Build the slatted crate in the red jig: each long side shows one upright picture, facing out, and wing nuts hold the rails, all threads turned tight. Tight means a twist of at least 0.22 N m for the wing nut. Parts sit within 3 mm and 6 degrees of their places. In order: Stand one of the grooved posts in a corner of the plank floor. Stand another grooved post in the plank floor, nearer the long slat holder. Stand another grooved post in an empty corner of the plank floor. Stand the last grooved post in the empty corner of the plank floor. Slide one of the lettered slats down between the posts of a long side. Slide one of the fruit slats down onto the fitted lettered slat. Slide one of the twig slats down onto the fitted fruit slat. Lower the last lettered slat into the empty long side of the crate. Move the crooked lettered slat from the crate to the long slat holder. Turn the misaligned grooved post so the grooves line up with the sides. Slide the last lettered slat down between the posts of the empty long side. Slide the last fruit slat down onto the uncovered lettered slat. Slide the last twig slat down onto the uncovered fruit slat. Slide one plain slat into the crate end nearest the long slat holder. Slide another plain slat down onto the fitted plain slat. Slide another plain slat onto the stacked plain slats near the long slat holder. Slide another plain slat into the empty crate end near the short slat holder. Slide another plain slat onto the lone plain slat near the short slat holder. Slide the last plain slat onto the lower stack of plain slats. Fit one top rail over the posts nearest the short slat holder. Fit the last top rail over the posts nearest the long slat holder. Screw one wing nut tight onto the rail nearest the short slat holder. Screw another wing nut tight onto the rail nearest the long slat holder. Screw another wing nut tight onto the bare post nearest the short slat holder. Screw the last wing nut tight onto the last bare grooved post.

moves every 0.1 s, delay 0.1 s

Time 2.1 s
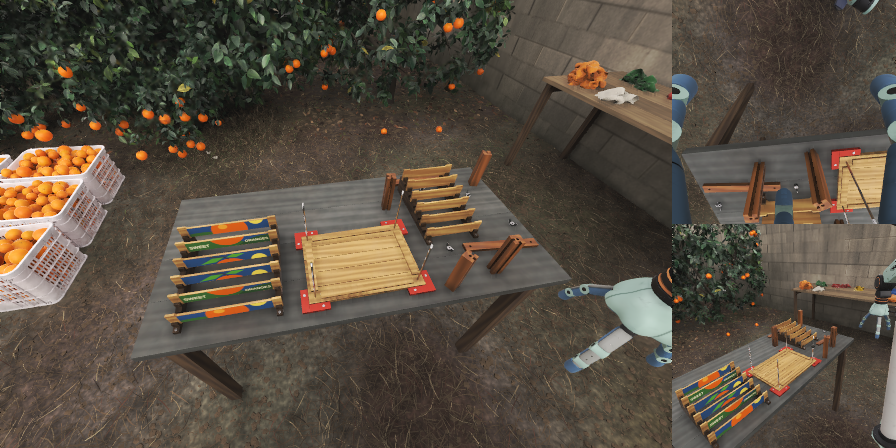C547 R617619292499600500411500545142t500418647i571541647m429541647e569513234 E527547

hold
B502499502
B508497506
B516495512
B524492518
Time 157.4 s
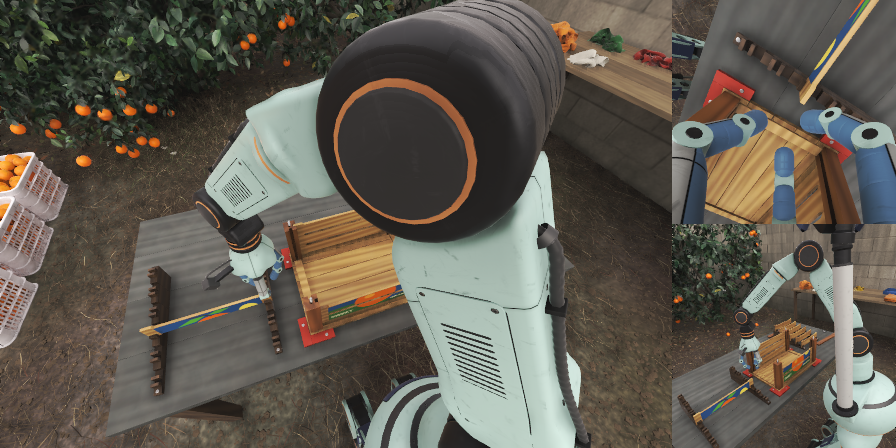C552 R457640313504600492467509594032t500476647i521512647m479512647e510524284 E482552

R440518488
R443518488
R450517490501501501500
R466517493
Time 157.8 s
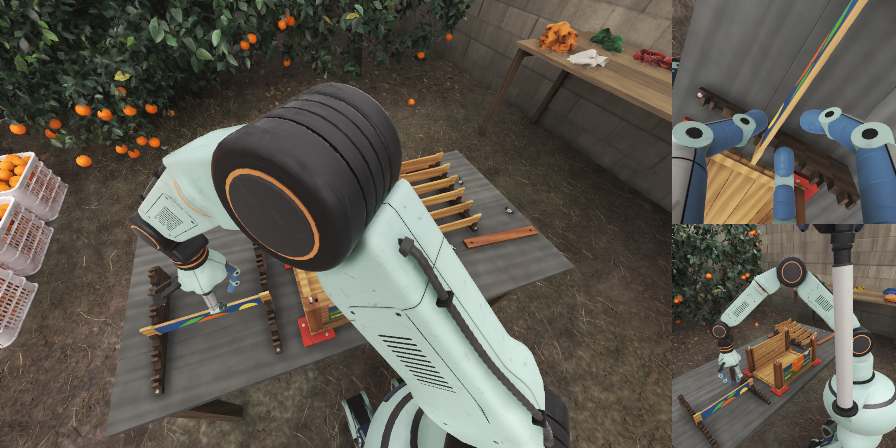C552 R435646309504600492467509594032t500476647i521512647m479512647e498533285 E482552

R482515496
R493509498
hold
hold
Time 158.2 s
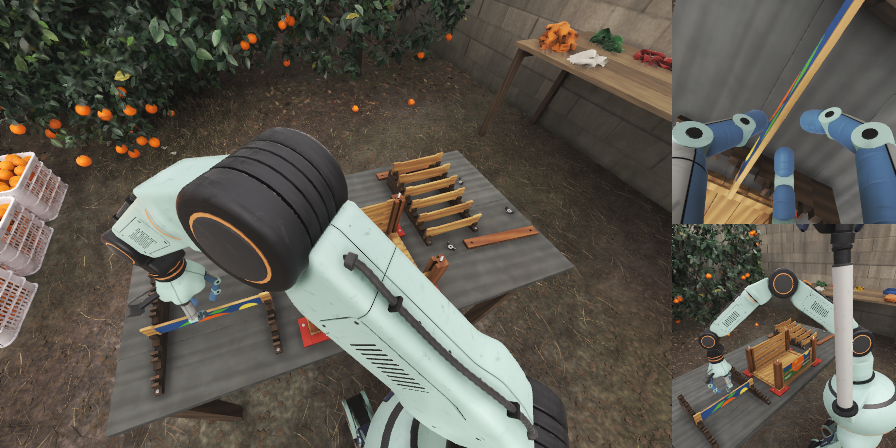C552 R425652307503600493468508594032t500476647i521512647m479512647e490541285 E482552

hold
R500508500t500505500i496497500m505497500
R500516500
R500519500t500505500i496497500m505497500
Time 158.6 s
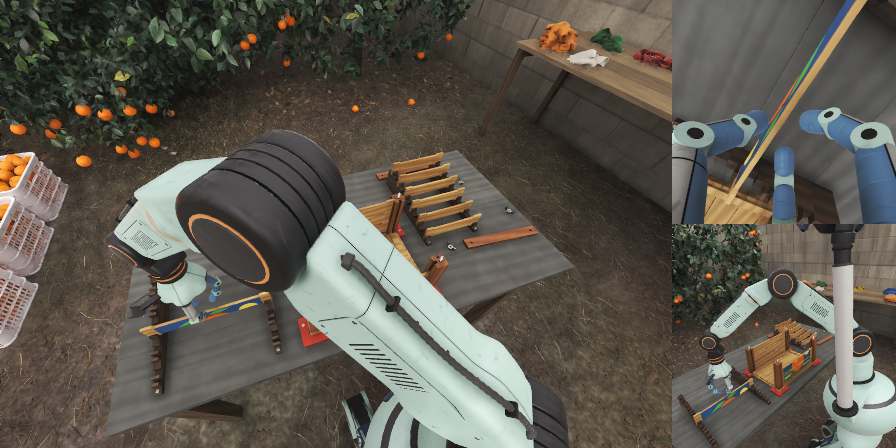C552 R425655307503600493468508594026t500479647i518510647m482511647e489542286 E482552

R500518500t500505500i495498500m505497500
R500516500t500505500i495498500m505497500
R500513500t500505500i495498500m505497500
R500507500t500505500i495497500m506497499
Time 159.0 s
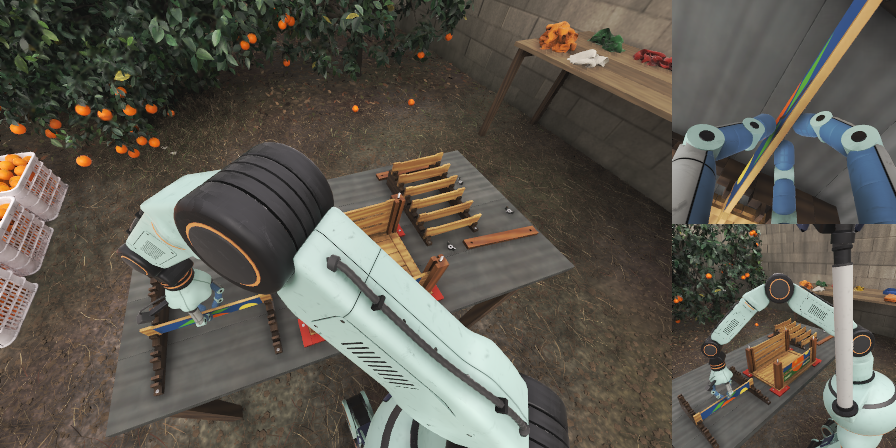C552 R425661307503600493468508594016t500484647i514508647m487508647e487545287 E482552

Rt500505500i495497500m506497499
R500500500t500501500i495497500m505496500
Rt500500499i495496499m505496499
Ri494496499m505495499
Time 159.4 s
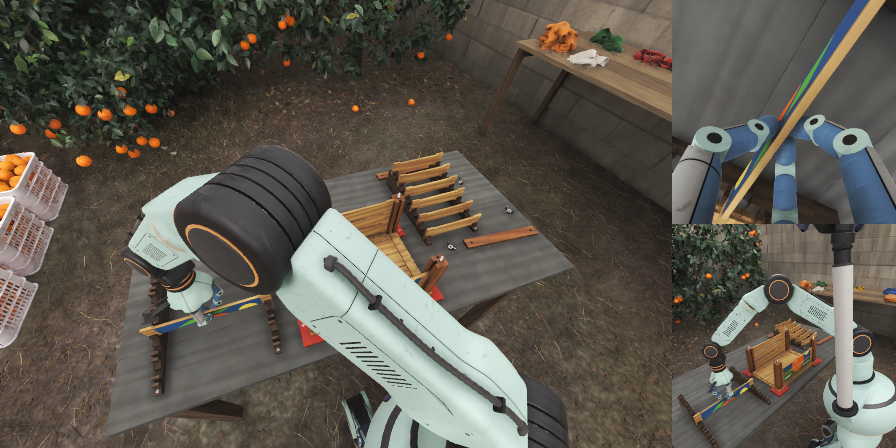C552 R425662307503600493468507595008t500486648i510507648m491506648e487546287 E482552

Rt500503499i496497499m503497499
R500500500t500508497i493495496m507495496
Rt500513494i488492491m513492491
R500498500t500516492i484490488m517489487
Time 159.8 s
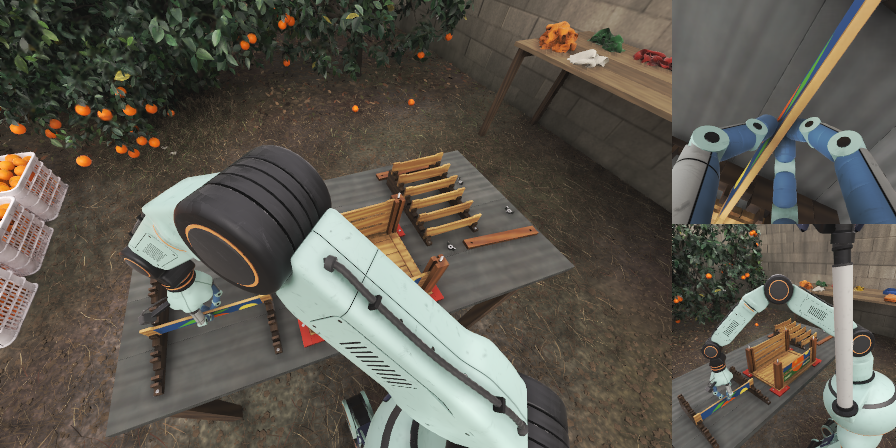C552 R425662307503600493468507595005t500486647i507505647m494505648e487546287 E482552

R500487500
R504475500i485490489
R521470502
R539471504
